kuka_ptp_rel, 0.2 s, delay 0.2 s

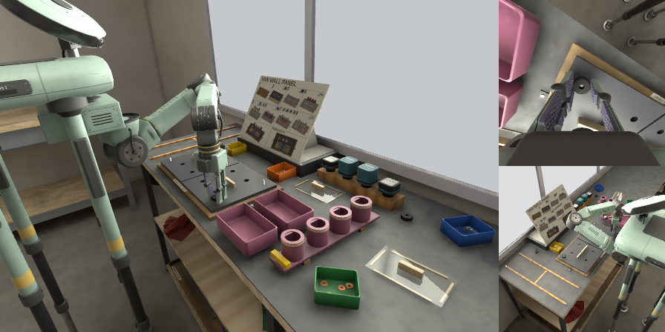R joints -15 111 76 133 66 85 -149, 405 -276 55, 0 0 -100, -48 88 0, 28. Torso joints 581. Base. Camera 77 -1019 514, 48 77 -42, 83 -55 -7

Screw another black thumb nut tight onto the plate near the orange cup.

PTP_REL {A1 0.51, A2 -2.04, A3 -0.70, A4 0.01, A5 0.90, A6 1.88, A7 11.69}
GRIP(22.1)
